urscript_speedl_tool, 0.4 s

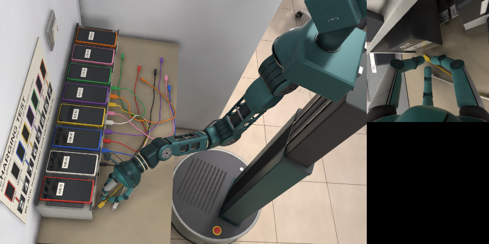R -59 1191 346, -55 71 -44, 56 70 44, 18, tips 0 -17 152, 15 8 152, -15 9 153. Base. Camera 1228, 15 87 47, 99 -17 0

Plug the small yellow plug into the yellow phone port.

speedl(in_tool([0.008, 0.018, -0.003, -0.13, 0.00, 0.01]), a=5)
rq_move(223)
set_thumb([0.000, 0.000, 0.000])
set_index([0.000, 0.000, 0.000])
set_middle([0.000, 0.000, 0.000])
set_base([0.000, 0.000, 0.000])
